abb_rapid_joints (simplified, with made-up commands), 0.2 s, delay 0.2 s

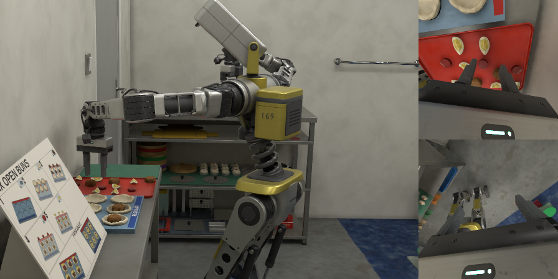R joints 114 75 -77 130 -60 112 -117, 275 -279 1135, 0 0 -100, -1 -100 0, 110. L joints 96 76 -106 101 90 -81 128, 405 403 927, -1 0 -100, 98 22 -1, 49. Torso joints 427. Camera -813 1714 1429, 50 -84 -21, -86 -52 3
T_ROB_R: MoveAbsJ [113.8,74.5,-76.7,130.0,-60.1,112.4,-117.2], v10, fine, tool0;
T_ROB_R: g_MoveTo 110.0;
T_ROB_L: MoveAbsJ [96.2,75.8,-105.7,101.3,89.8,-80.7,128.0], v10, fine, tool0;
T_ROB_L: g_MoveTo 48.6;
Set_torso [426.7];

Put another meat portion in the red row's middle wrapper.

T_ROB_R: MoveAbsJ [113.8,74.5,-76.7,129.9,-60.0,112.4,-117.2], v10, fine, tool0;
T_ROB_L: MoveAbsJ [97.0,64.1,-107.7,92.0,92.8,-78.7,129.7], v300, fine, tool0;
